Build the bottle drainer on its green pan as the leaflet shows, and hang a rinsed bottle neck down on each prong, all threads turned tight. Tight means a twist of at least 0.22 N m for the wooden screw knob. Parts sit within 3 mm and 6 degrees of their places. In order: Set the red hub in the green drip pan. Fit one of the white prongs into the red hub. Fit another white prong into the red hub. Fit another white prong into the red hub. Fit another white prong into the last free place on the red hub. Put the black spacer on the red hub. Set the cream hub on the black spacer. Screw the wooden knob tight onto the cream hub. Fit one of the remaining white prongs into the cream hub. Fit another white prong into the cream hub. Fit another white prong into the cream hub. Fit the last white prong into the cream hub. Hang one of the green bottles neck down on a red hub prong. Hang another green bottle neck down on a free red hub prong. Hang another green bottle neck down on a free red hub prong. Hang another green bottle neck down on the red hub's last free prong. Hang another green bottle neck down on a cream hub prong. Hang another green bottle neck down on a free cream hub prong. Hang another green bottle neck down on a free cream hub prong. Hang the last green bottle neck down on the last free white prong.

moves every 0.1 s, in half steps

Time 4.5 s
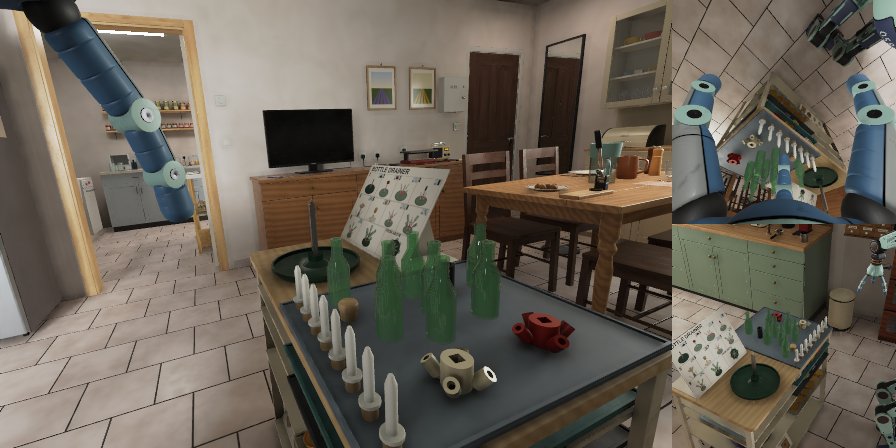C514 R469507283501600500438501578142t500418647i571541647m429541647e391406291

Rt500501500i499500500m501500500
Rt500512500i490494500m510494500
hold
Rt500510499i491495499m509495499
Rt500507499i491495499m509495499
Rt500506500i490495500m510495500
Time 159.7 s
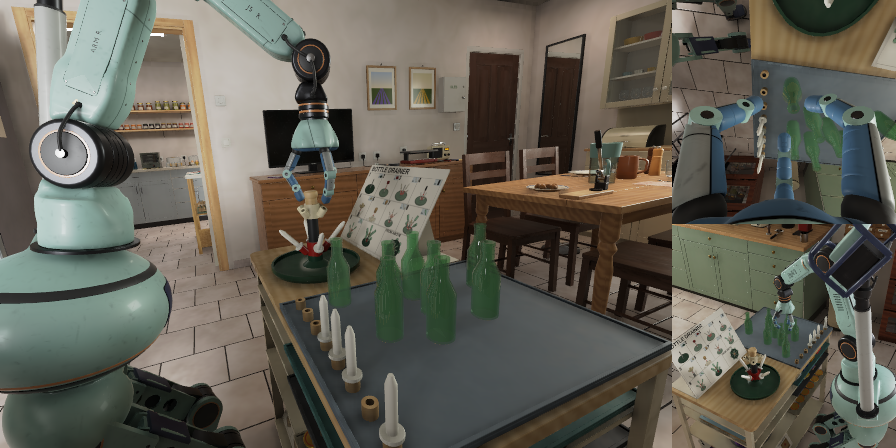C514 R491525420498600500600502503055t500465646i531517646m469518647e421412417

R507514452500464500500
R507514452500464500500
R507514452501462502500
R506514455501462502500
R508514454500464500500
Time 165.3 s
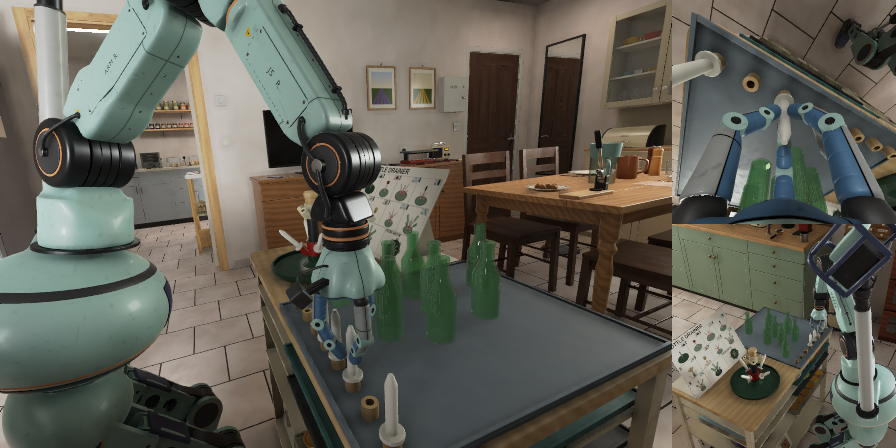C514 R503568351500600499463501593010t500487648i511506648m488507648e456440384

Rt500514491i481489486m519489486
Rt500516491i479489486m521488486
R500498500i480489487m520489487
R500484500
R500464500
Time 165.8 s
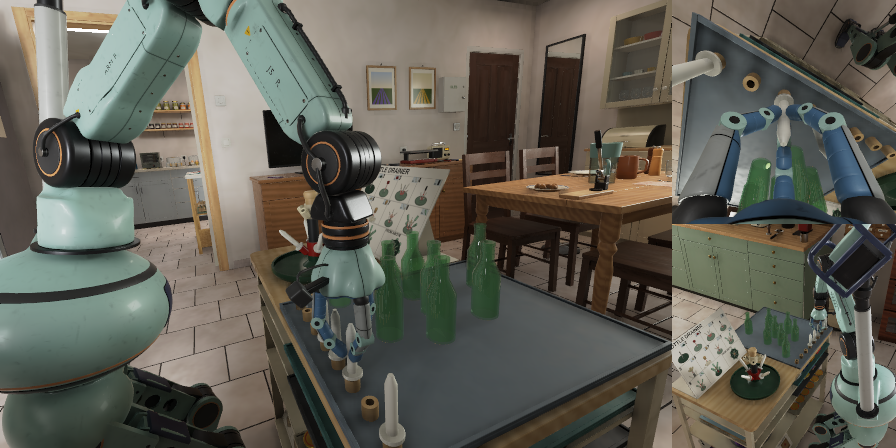C514 R503567351500600499463501593008t500488646i510505646m489506646e455439384

R502456506
R505454516502500499500
R508448534504502499500
R512434553507506502500
R513430568508508504500
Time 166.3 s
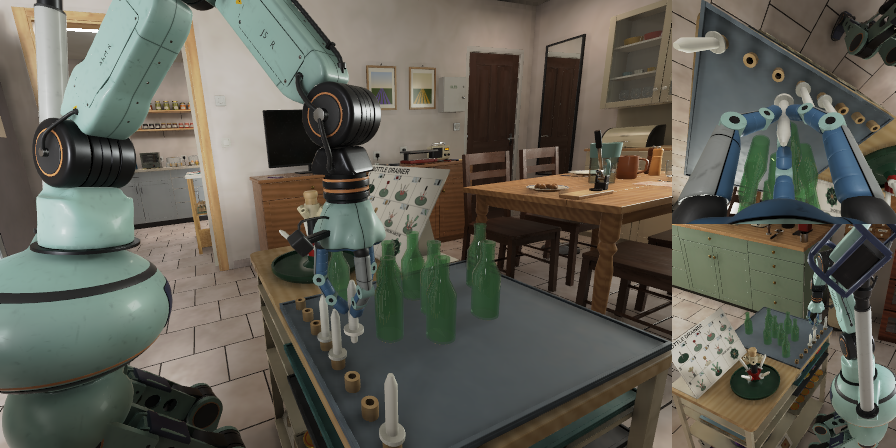C514 R504552358500600502465498594008t500488646i510505646m489506646e449431390

R515432579511508504500
R514438585515508506500
R511444587514508509500
R510452593514508512500
R508458597516508515500
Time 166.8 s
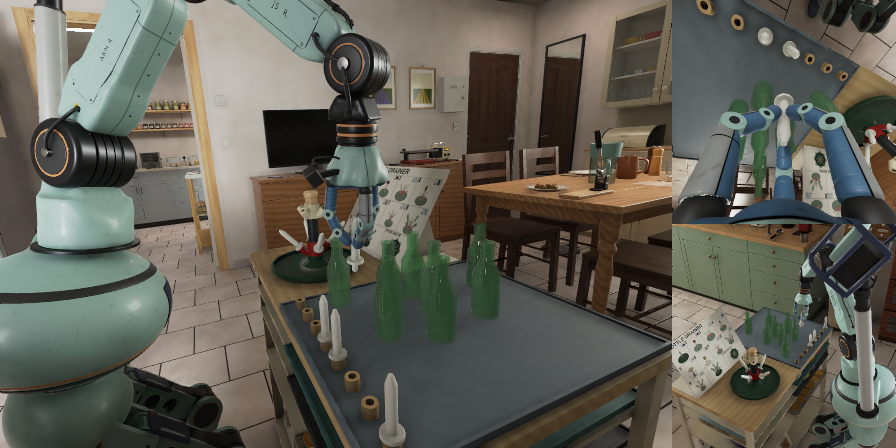C514 R507536382494599513473486595008t500488646i510505646m489506646e444425400

R506464601518508517500
R504472602516506518500
R503476603516504521500
R501480604515502524500
R500484603514500525500
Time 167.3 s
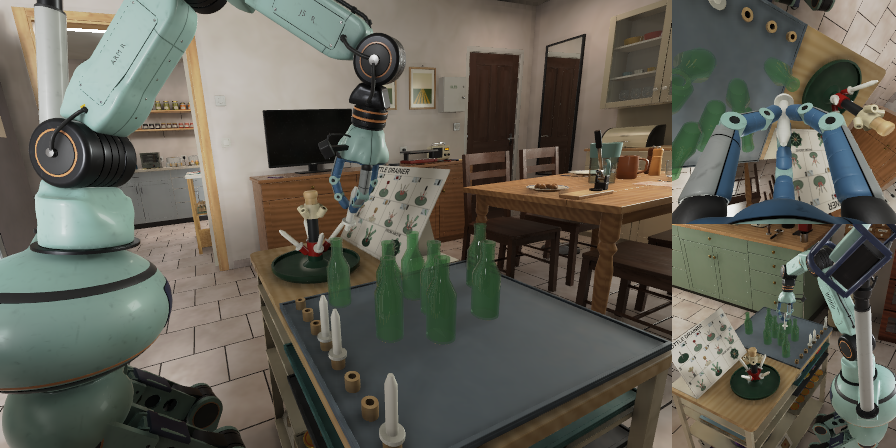C514 R508527411478594527481469593008t500488646i510505646m489506646e447427408

R499488606511500524500
R498490607509498526500
R496492608508496524500
R495494606507494522500
R495494606506492521500
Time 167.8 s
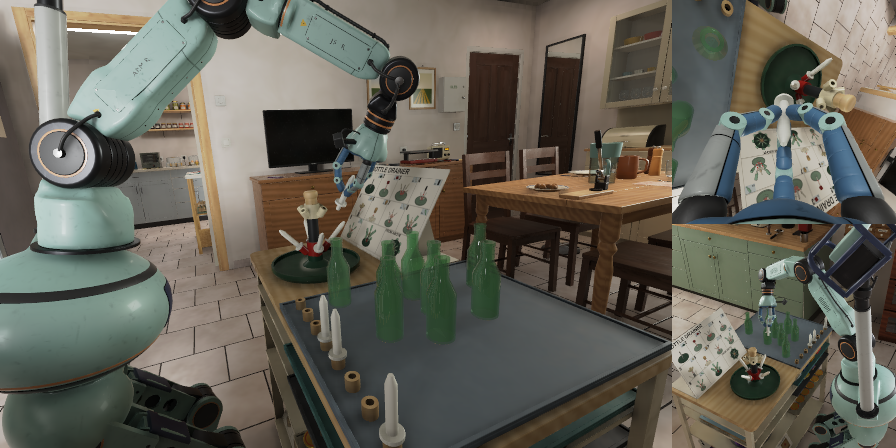C514 R506524441457584532487459590008t500488646i510505646m489506646e455436418

R493496608506490518500
R493500600505490516500
R494502585504494512500
R494504562502496506500
R488510537
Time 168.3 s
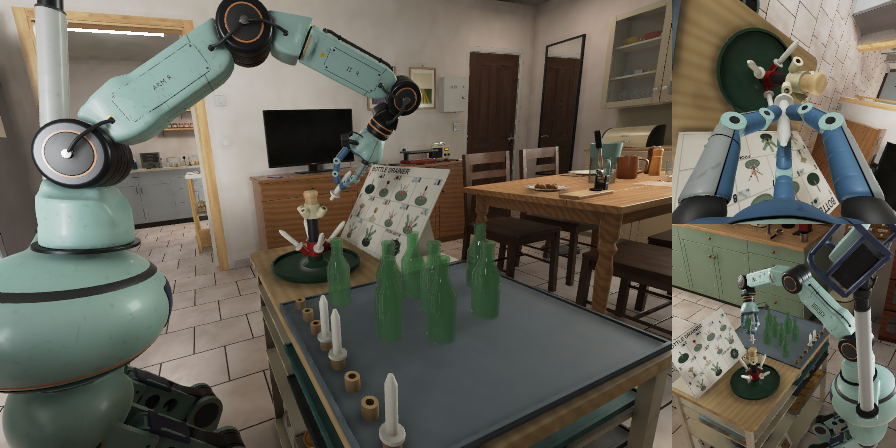C514 R504524466444577530485455588008t500488646i510505646m489506646e460446429

R483518518i480490487m519488488
R488514507
hold
hold
hold
hold
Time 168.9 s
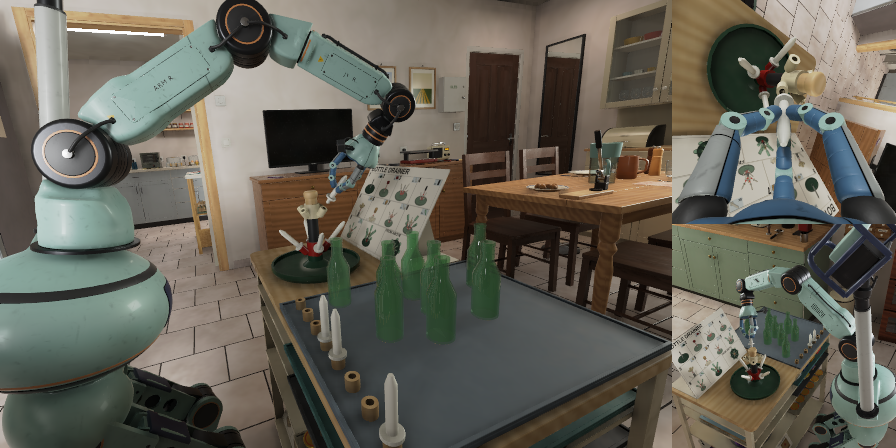C514 R502526468444577530485455588008t500488646i510505646m489506647e459445430

R500502500
R496506501
R494508502
R494508502500502500500
R493510500
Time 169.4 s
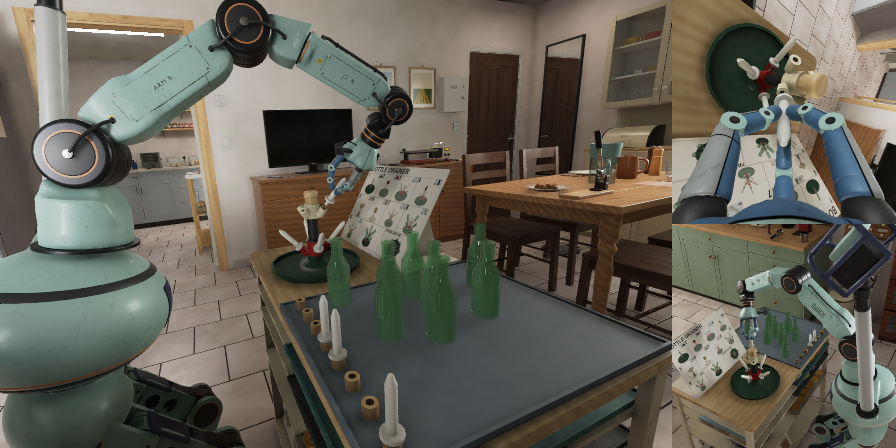C514 R501528469444577531486455588008t500488646i510505646m489506647e459445430

R493508500
R494508502500500497500
R494510502
R493508500
R494508502
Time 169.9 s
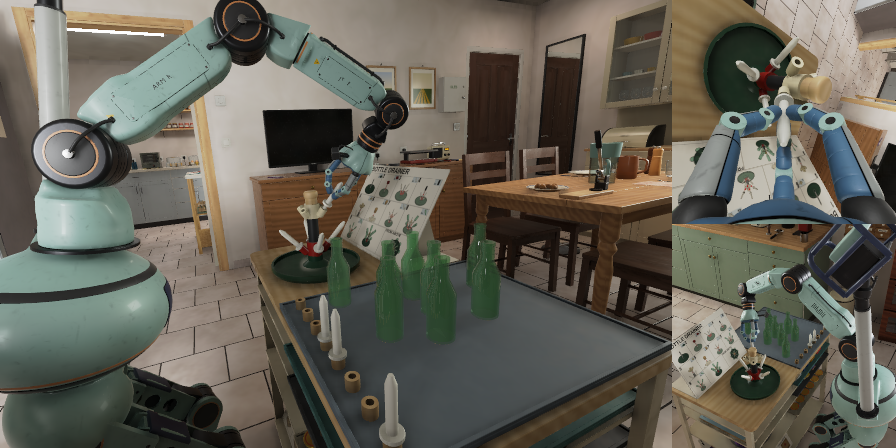C514 R499531469445577531486455588008t500488646i510505646m489506647e458444430

R495508504
R495508504
R492508503
R492510503
R494510505
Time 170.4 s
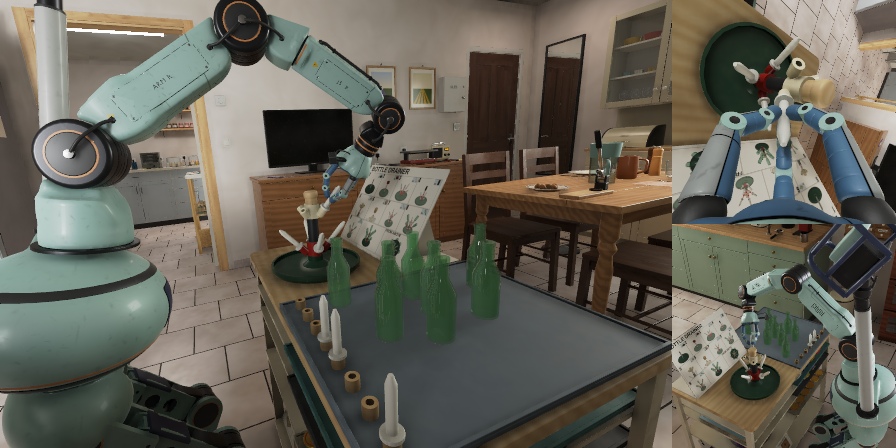C514 R497533470445577531486455588008t500488646i510505646m489506647e458444431

R495508504
R497504502
R497504502
R500500500
hold
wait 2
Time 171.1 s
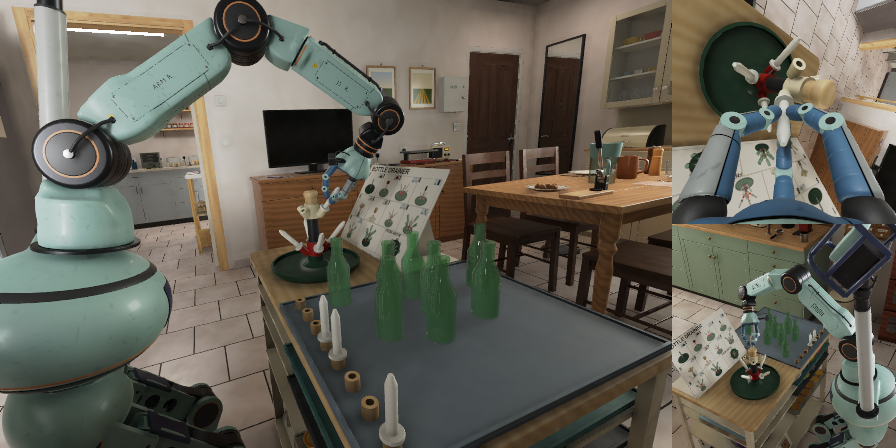C514 R497533470445577531486455588008t500488646i510505646m489506647e458444431

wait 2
Rt500514492i481490488m519489488
Rt500507497i491495495m509495495
Rt500499500i501500500m500500501
Rt500498500i502501500m498501500
Rt500496500i503502500m496502500
Rt500489500i510506500m490506499
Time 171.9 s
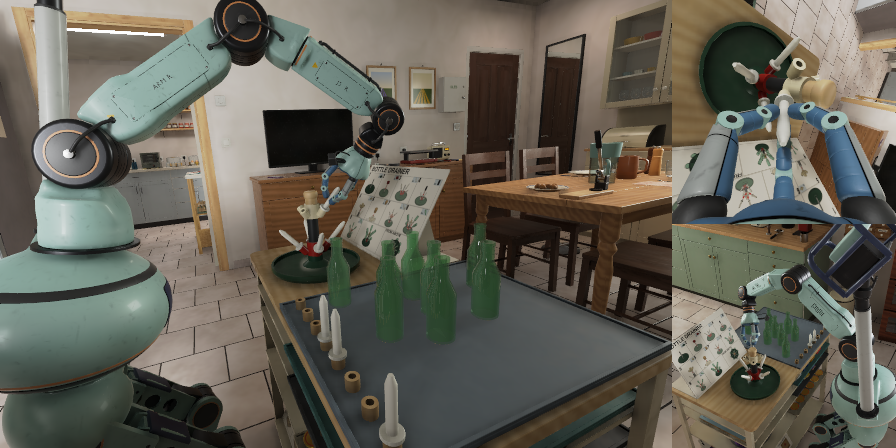C514 R497534470445577531486455588015t500485646i513507647m486508647e458444431

Rt500486500i512508500m488507500
Rt500490500i509506500m492505500
Rt500496500
hold
hold
R506490498
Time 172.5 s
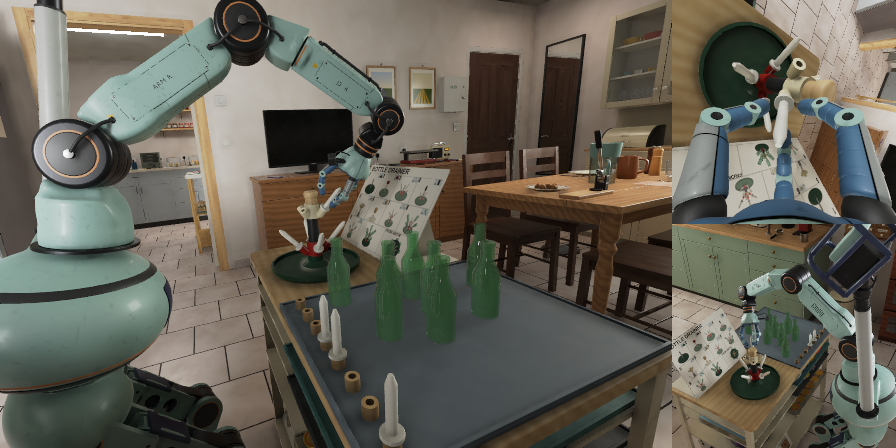C514 R497534470445577531486455588039t500473647i524514647m476514647e458444431

R517476492
R525466486
R528464484
R526472475499502498500
R524484465498504497500
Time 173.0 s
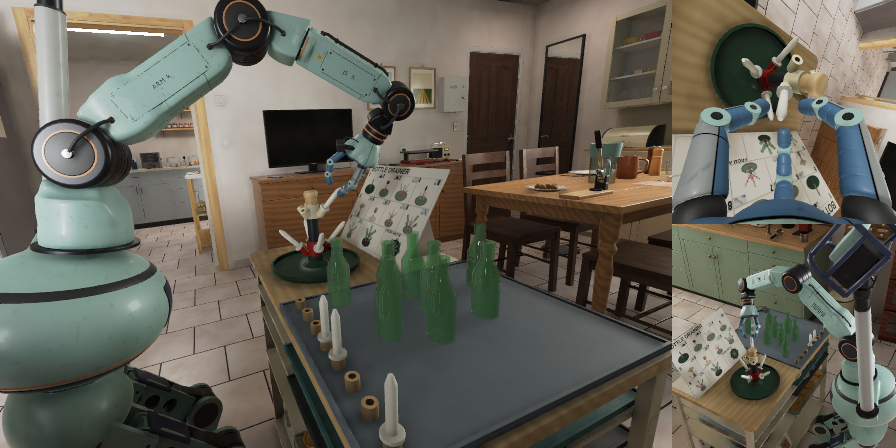C514 R503526466446578531486455588039t500473647i524514647m476514647e459444428

R522494446494504495500
R522504423487502490500
R519512408484500485500
R511516404480498483500
R502520403478496481500
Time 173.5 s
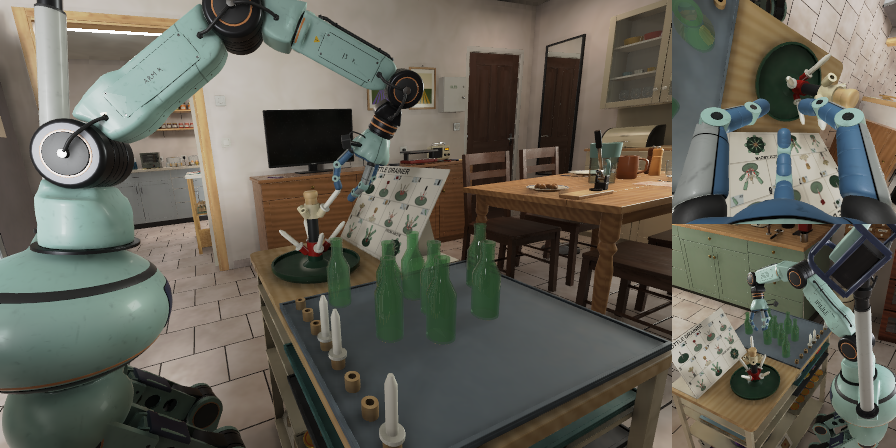C514 R508527445455586522483467593039t500473647i524514647m476514647e457440422

R498524401478492481500
R495526401477490482500
R492528403475488484500
R488530404476484485500
R486530405479484486500
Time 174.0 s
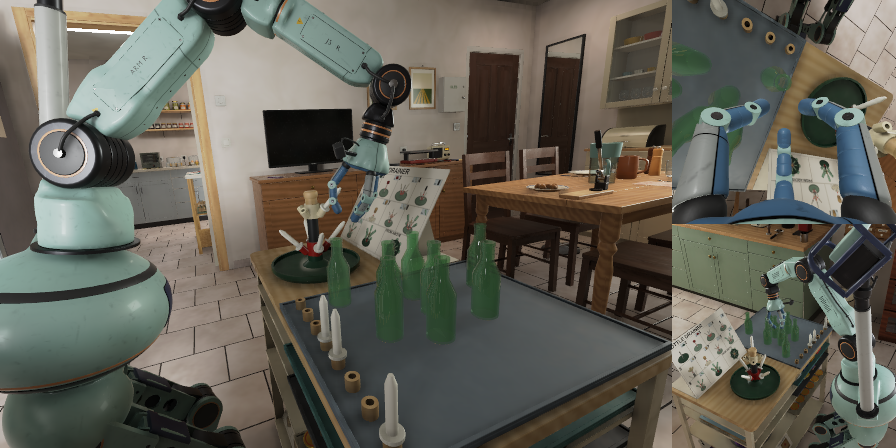C514 R507535417468595500471490595039t500473647i524514647m476514647e452433416

R485532406480484487500
R483532405482482489500
R485532404483484490500
R485532406484486492500
R485532406488492491500
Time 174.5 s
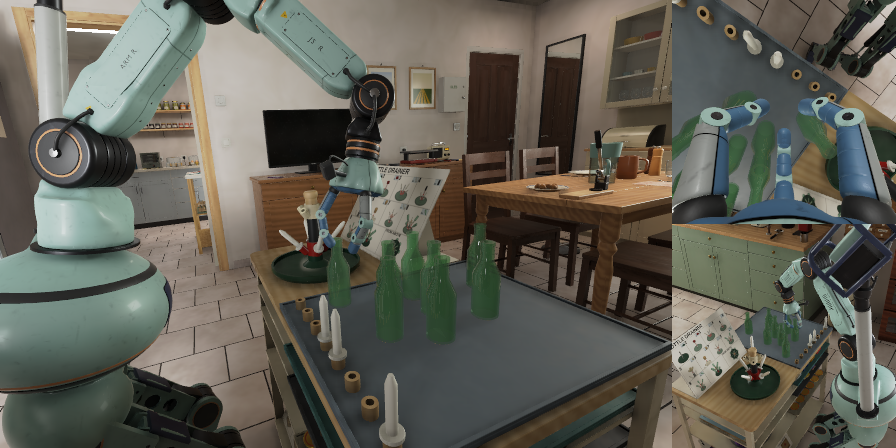C514 R503544390479596481457508590039t500473647i524514647m476514647e449430410

R486532405493498490500
R489530413495502494500
R490528427498506497500
R494524452498508497500
R494524475
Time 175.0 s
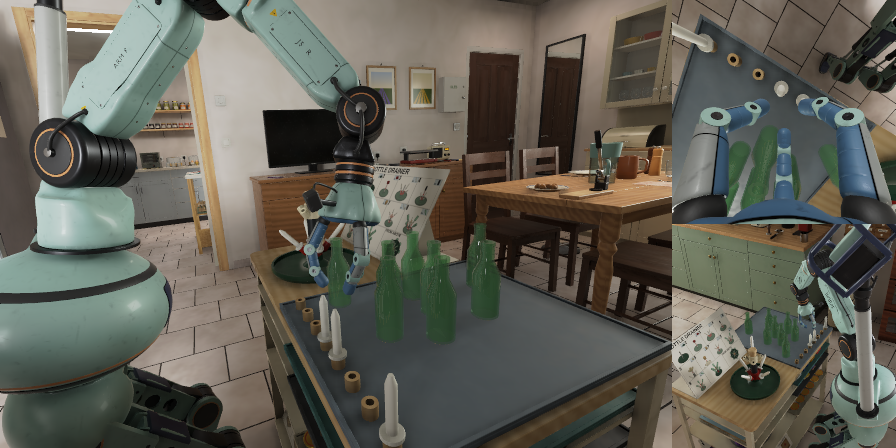C514 R501552368483596479461513591039t500473647i524514647m476514647e452432402

R496518491
R498506497
hold
hold
R500502500
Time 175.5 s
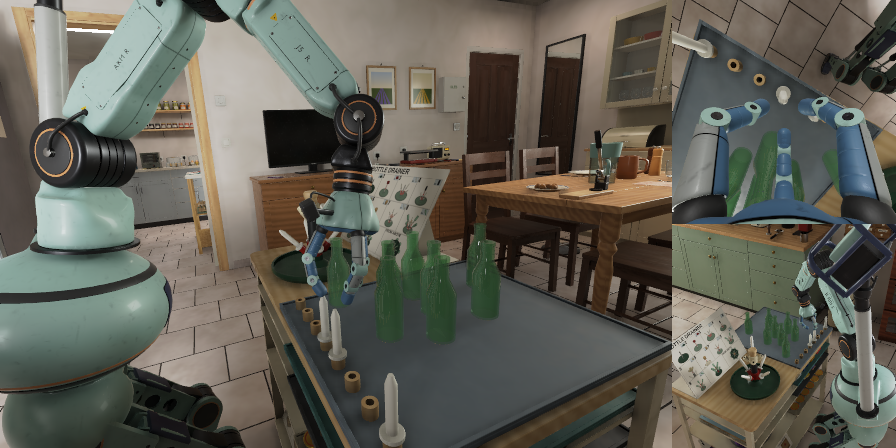C514 R500554367483596478461514591039t500473647i524514647m476514647e452432401

R500516497501500502500
R498532494
R497540492
R494542492
R494536492
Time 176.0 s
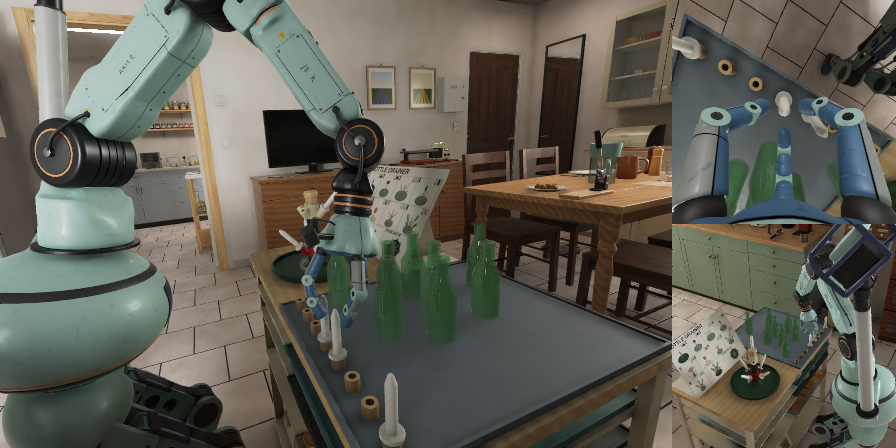C514 R499563365482596479461513591039t500473647i524514647m476514647e456437399

R495526494
R496522495
R496518495
R498510497
hold
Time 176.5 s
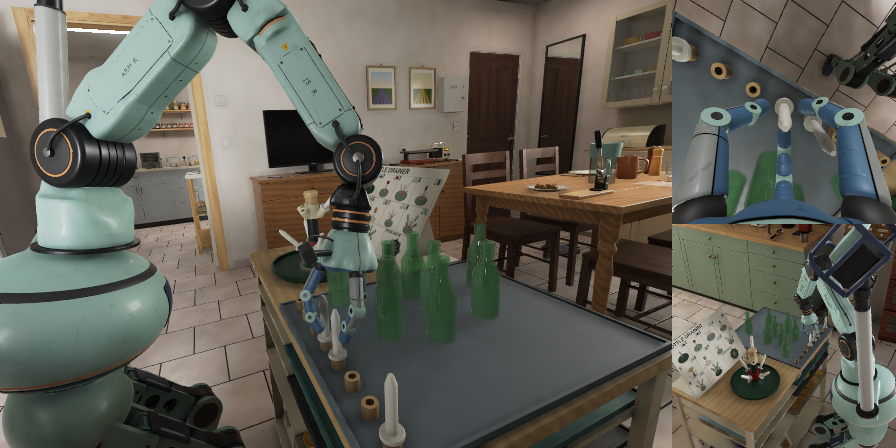C514 R498568364483596479461513591039t500473647i524514647m476514647e459440398

hold
R500500500t500505500i496497500m504497500
hold
Rt500505500i496497500m505497500
Rt500505500i495498500m505497500
Rt500505500i495498500m505497500
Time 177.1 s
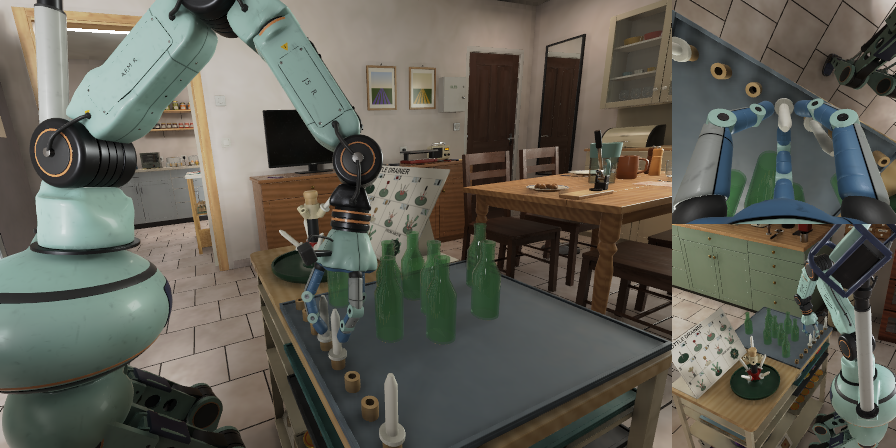C514 R498568364483596479461513591027t500479647i519511647m481510647e459440398

Rt500505500i495498500m505497500
Rt500505500i495497500m505497500
Rt500505500i495497500m505497500
Rt500505500i495497500m505497500
Rt500505500i495497500m505497500
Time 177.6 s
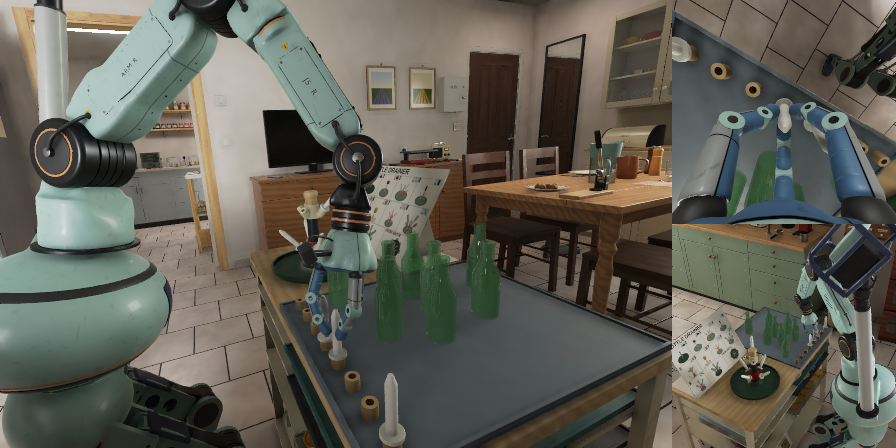C514 R498568364483596479461513591012t500486647i513508647m488507647e459440398

Rt500503498i495497497m505498497
Rt500509495i488492492m512493492
Rt500515491i481489486m519489486
Rt500516491i480488486m520489486
R500498500
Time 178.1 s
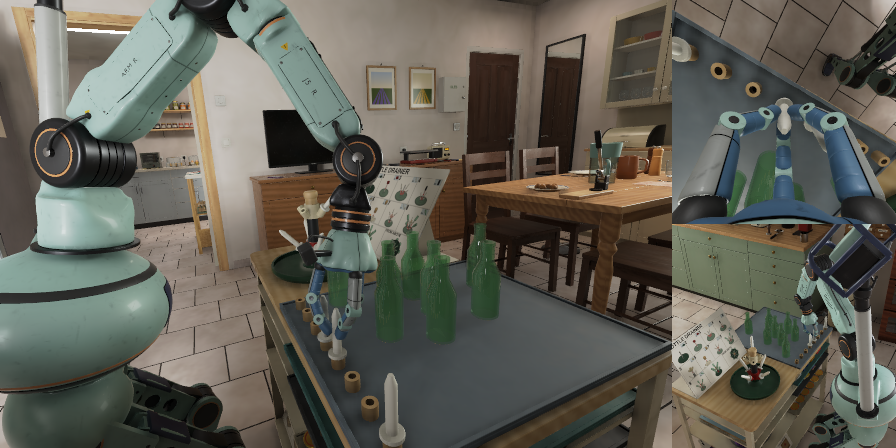C514 R498568364483596479461513591008t500488646i511507646m490505646e459440398

R500480500m519490487
R500460500
R500444503499502496500
R500432507500506490500
R494422519506516485500
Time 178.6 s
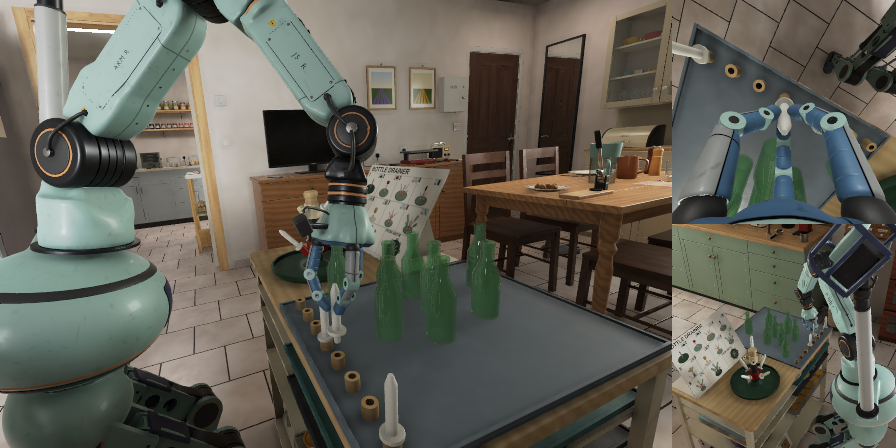C514 R498556365486597479464515592008t500488646i511507646m490505646e452432399

R488418534512524483500
R480428553517526482500
R474442569518524484500
R473456580520524487500
R471466587524526489500
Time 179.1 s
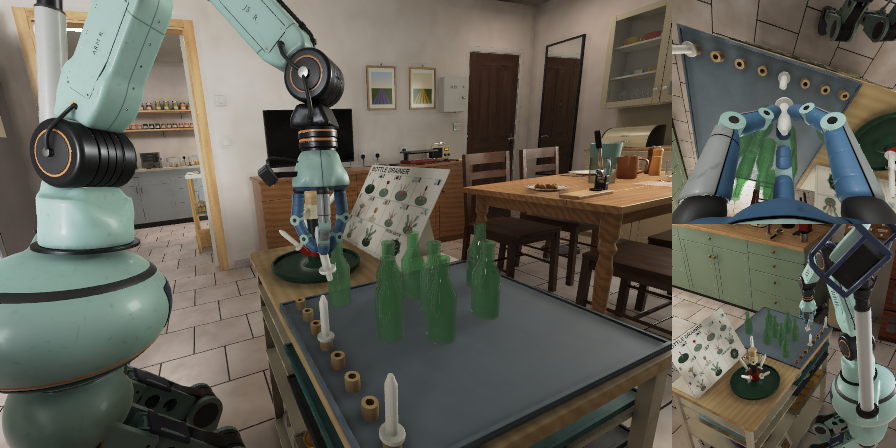C514 R493538381499600495487505599008t500488646i511507646m490505646e433417406

R467472590527526492500
R467476592528524494500
R468480594528524494500
R468482594526524495500
R467482595528520497500
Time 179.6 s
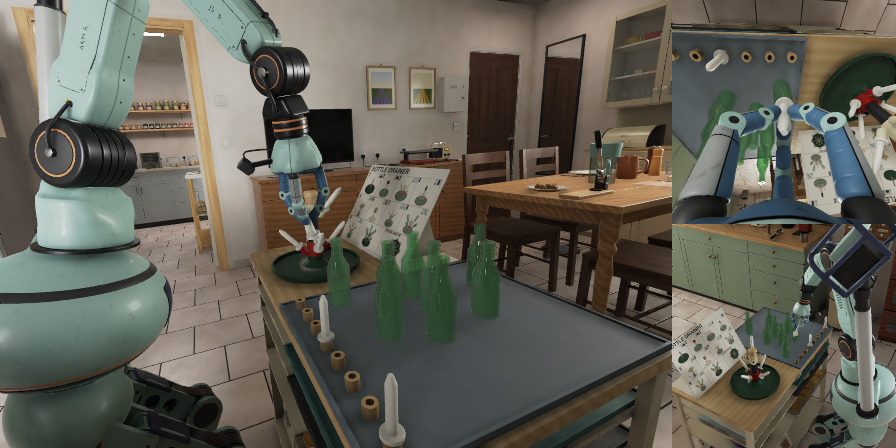C514 R484531407508598518511481598008t500488646i511507646m490505646e418411412

R468484597529518498500
R469486596527518500500
R468486597526516501500
R468484597525512504500
R469484596525510504500
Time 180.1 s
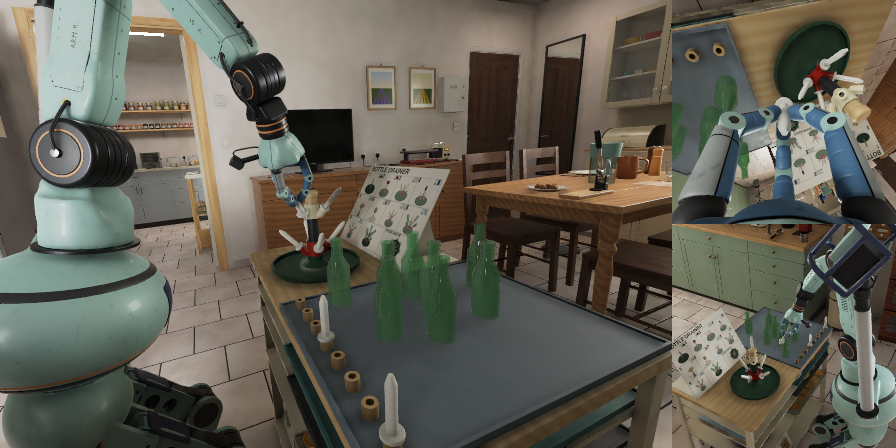C514 R476527434513591539525459588008t500488646i511507646m490505646e407407415

R471486594525508504500
R473488588522504503500
R480494570518502504500
R487500552514502505500i481487487m519491488
R499510536508502504500
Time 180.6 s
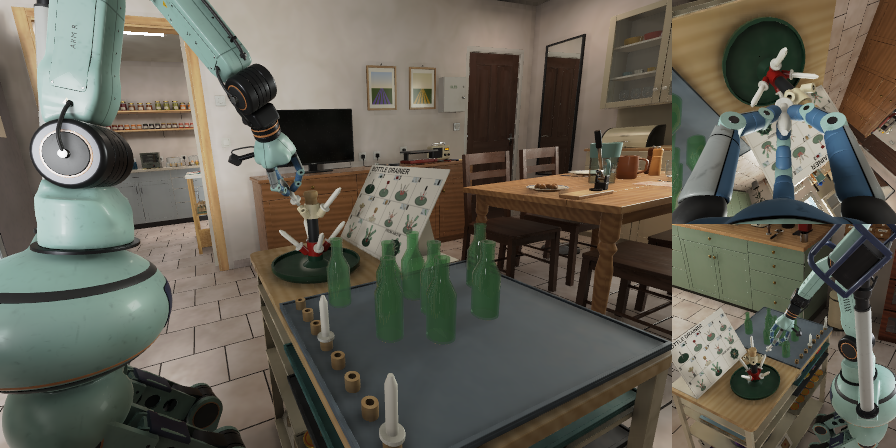C514 R470524456513584553531445578008t500488646i511507646m490505646e404407417

R506518521
R504514509
hold
R500500500
hold
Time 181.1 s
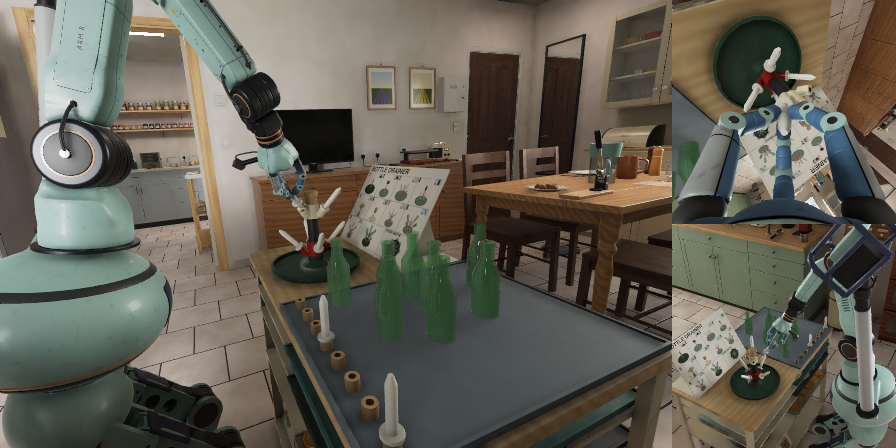C514 R470527459512583555531445577008t500488646i511506646m490505646e408408417

hold
R502504503500498503500
R505506506
R505508506500498503500
R505508506500498503500
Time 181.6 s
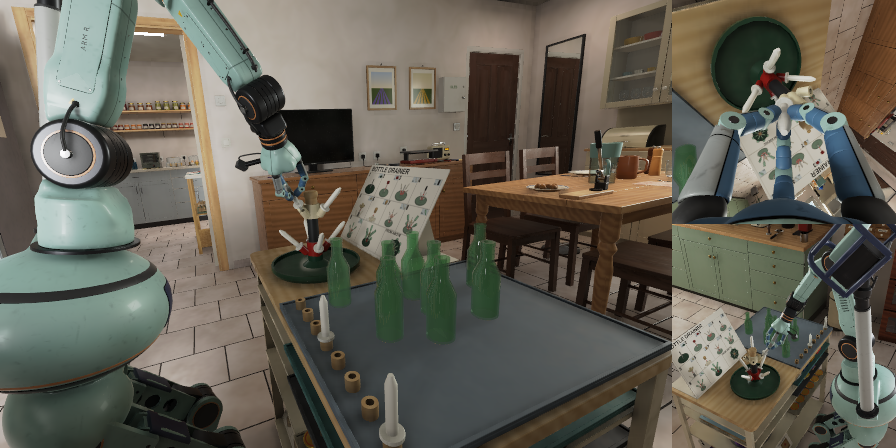C514 R471528460510583554531446578008t500488646i511506646m490505646e410409418

R505506506500498503500
R505508506500498503500
R505508506500498503500
R503508508
R503508508
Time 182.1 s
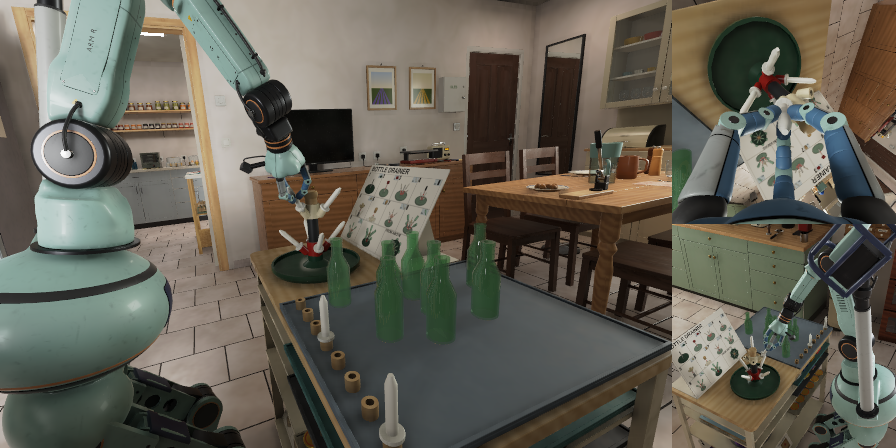C514 R472530462507584554531446578008t500488646i511506646m490505646e414410419

R505508506
R504508505
R502508506
R503508508
R505508506
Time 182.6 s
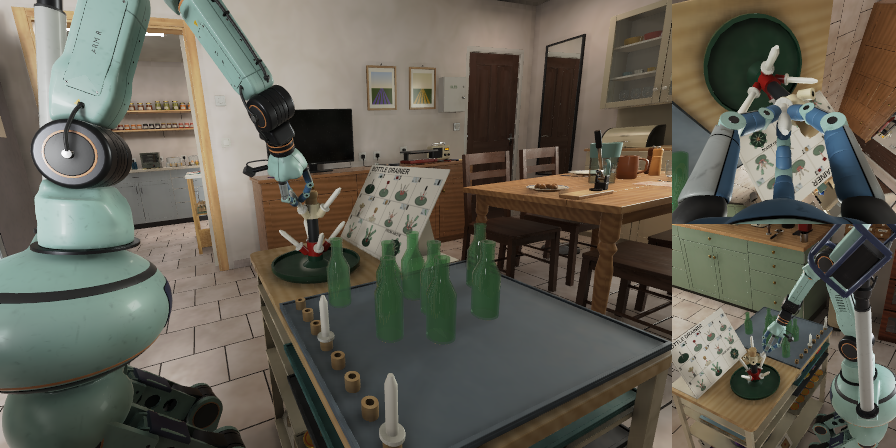C514 R474532463507584554531446578008t500488646i511506646m490505646e417411420

R504508505
R500500500
hold
hold
hold
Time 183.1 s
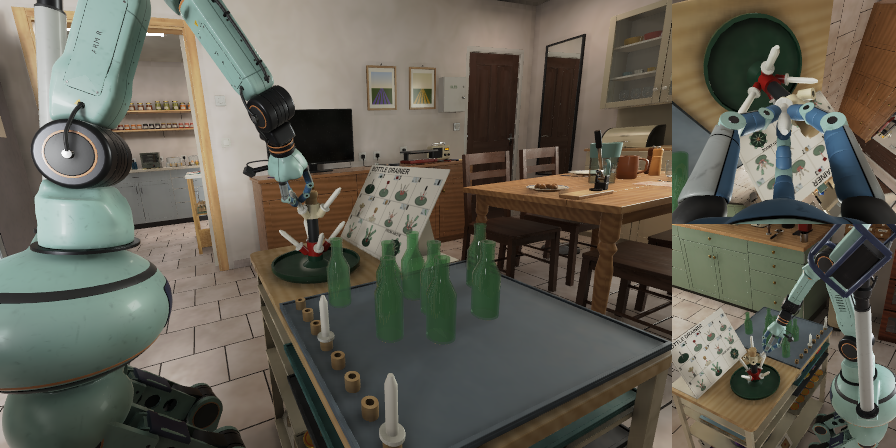C514 R474532463507584554531446578008t500488646i511506646m490505646e417411420

hold
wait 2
R502504503
R505508506500498503500
R505510506
R501500502500500500500t500516491m518492489
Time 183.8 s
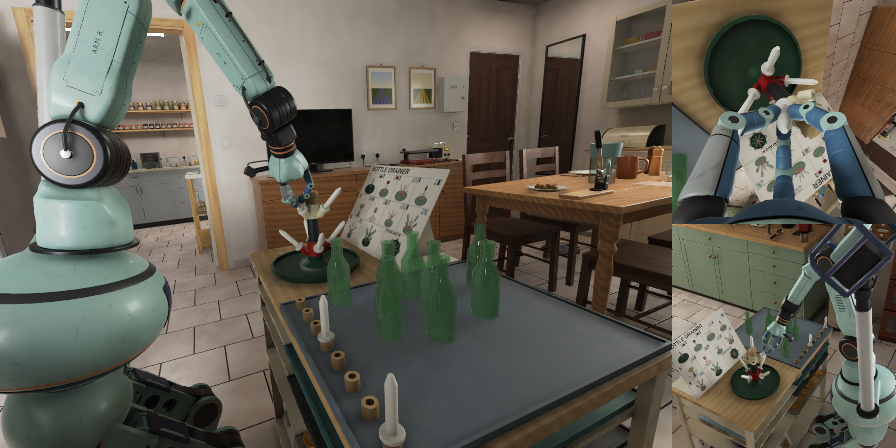C514 R474533463506584554531447579008t500488646i512506646m491505645e418412421

hold
hold
hold
hold
hold
R495490494
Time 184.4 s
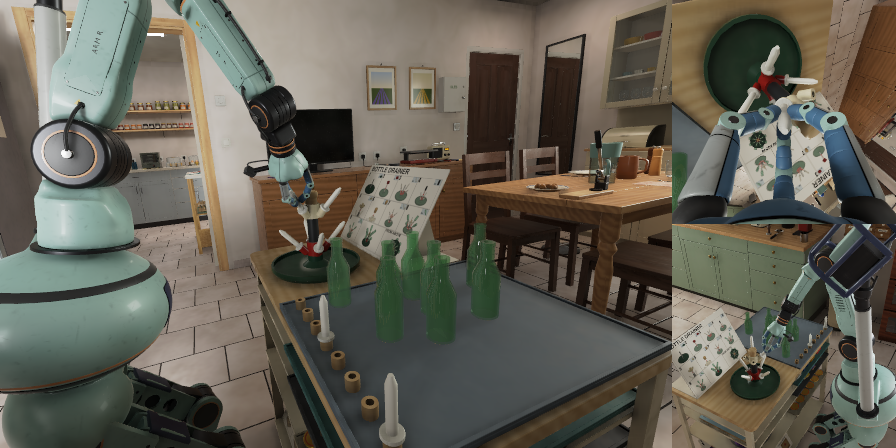C514 R474533463506584554531447579008t500488646i511506646m490505646e418411420

R492480486500502500500
R490476483
R491478484
R494488492
hold
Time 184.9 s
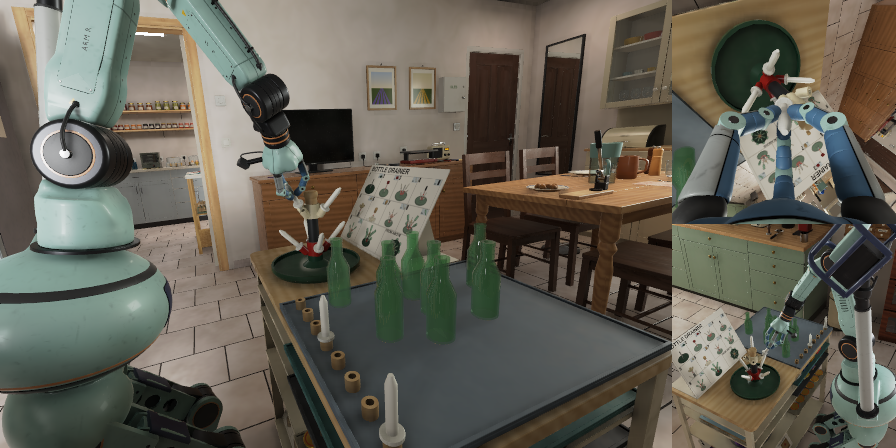C514 R471527460507584554532447578008t500488646i511506646m490505646e411409418

hold
hold
R504504502m517491490
R505506504
R506508505502498499500
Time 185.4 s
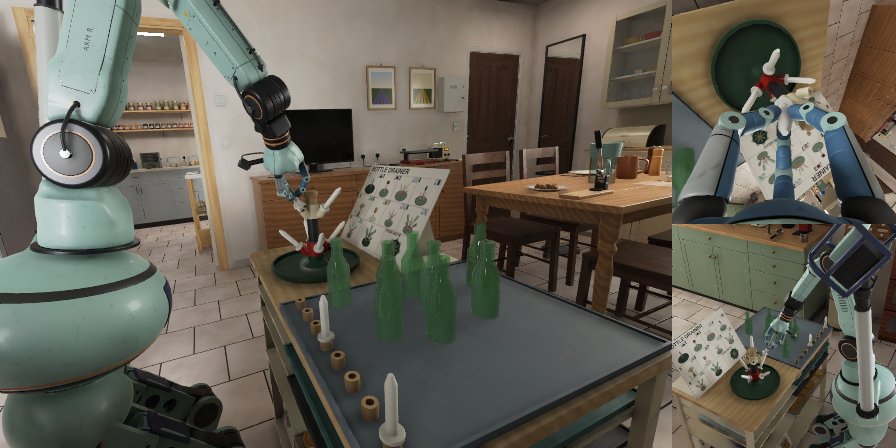C514 R472528460507584554532447578008t500488646i511506646m490505646e413409419

R506508505
R506508505
R505508506
R505508506503500500500
R504508505
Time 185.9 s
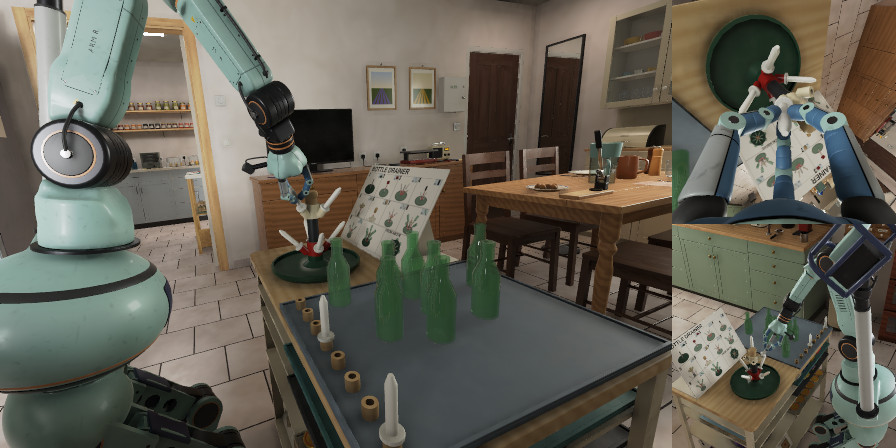C514 R473531462507583555531446578008t500488646i511506646m490505646e416411419

R504508505
R503508508
R503508508
R504508505
R500500500
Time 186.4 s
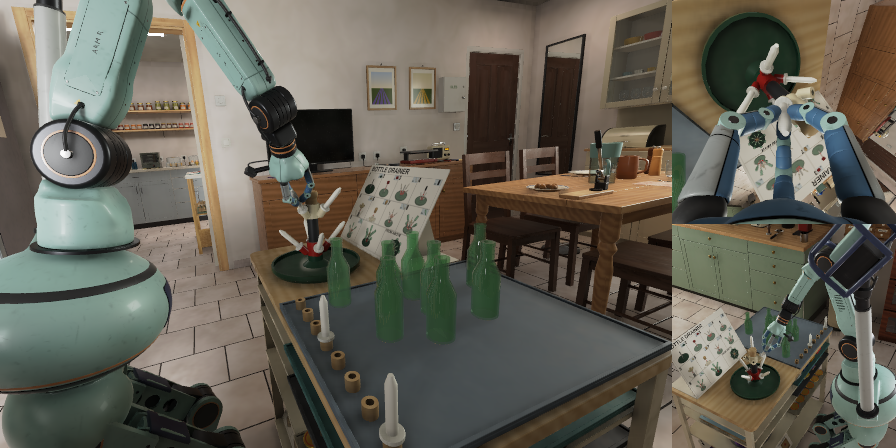C514 R474532463506583556531445578008t500488646i511506646m490505646e419412420

hold
hold
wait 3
Rt501514492i483490489m515492491
R503500500t500506497i493495496m507497497
Rt500499500i501500500m499500500
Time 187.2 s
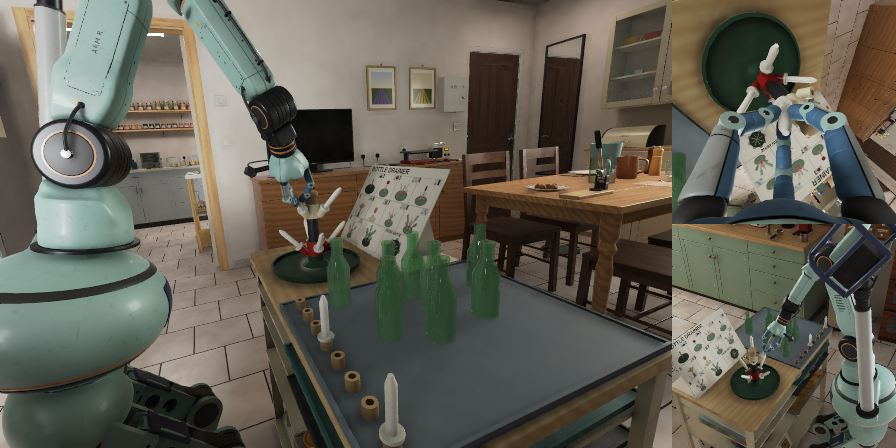C514 R474532463507583556531445578009t500488646i512506646m490505646e418411420

Rt500497500i502501500m498501500
Rt500496500i503502500m496502500
Rt500486500i511507500m486508500
Rt500487500i511507500m488508500
Rt500492500i508505500m491506500
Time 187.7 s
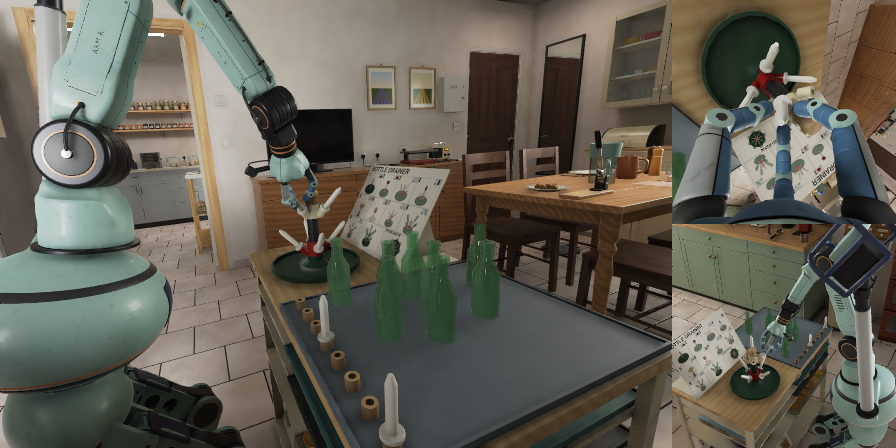C514 R474532463507583556531445578033t500475646i521512647m480511646e418411420

Ri503502500
hold
R499500498
R498488491
R498470481
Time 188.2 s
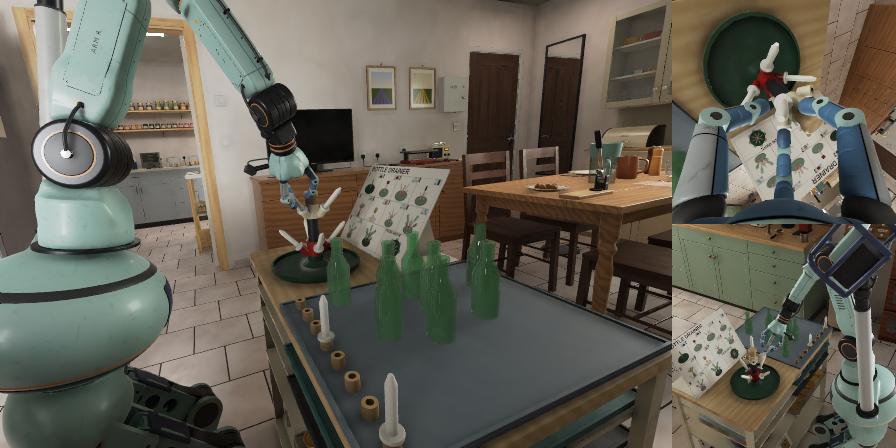C514 R474530462507583556531445578039t500473646i524514647m476514646e417411420

R496462475
R497462472
R500474467497502500500
R507488460495504496500
R514500442492506496500
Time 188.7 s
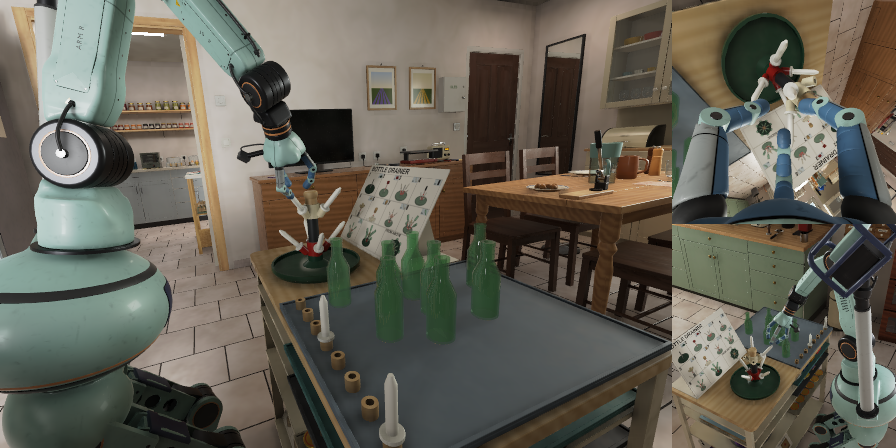C514 R475523452509584554532446578039t500473646i524514647m476514646e409408417

R520506420488508494500
R523512408485506494500
R523518405484504495500
R522524403485502496500
R521528402483500498500
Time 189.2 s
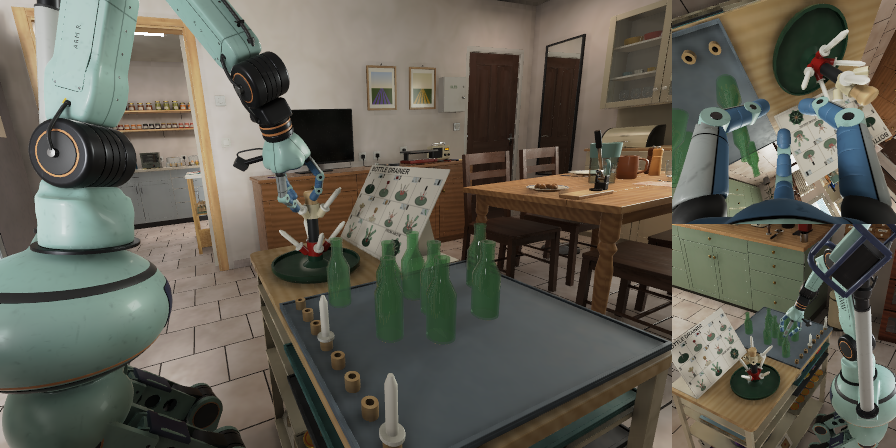C514 R481528426515589542533455583039t500473646i524514647m476514646e412409414

R521532404483498500500
R521536404483498500500
R519540403484496502500
R519540406487496502500
R517542407488498504500
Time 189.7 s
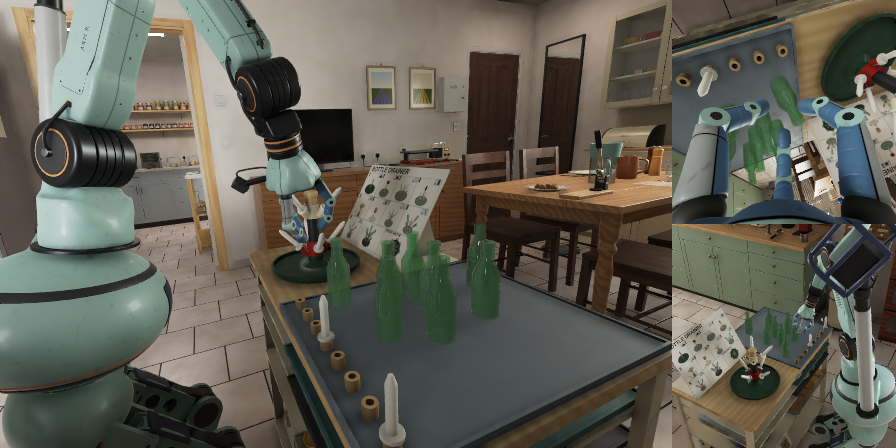C514 R486538399513594531531467589039t500473646i524514647m476514646e425413406

R516544405488500504500
R517542407491506502500
R517542407494514502500
R514538419497516502500
R512532439498512501500
